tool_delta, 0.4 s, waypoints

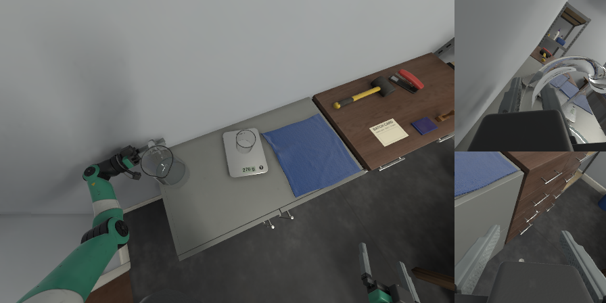R 446 537 -120, 51 57 65, 85 -21 -49, 80. L -251 550 251, 86 0 52, 41 -62 -67, 23. Base. Head 20 69. Camera 1524, 0 93 36, 100 0 0

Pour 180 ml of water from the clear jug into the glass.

R500500501 L525524486510509485477 B500500500
